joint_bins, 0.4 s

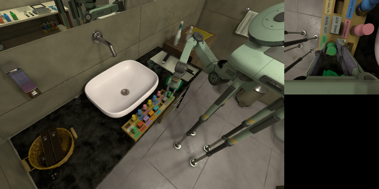R joints 19 106 -82 139 -75 71 8, 392 298 65, -8 20 -98, 92 38 0, 27. Torso joints 617. Base. Camera 38 905 864, 46 -42 -78, -60 -80 7

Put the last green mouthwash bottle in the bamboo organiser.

127 129 128 127 130 129 128 91 128 128 128 128
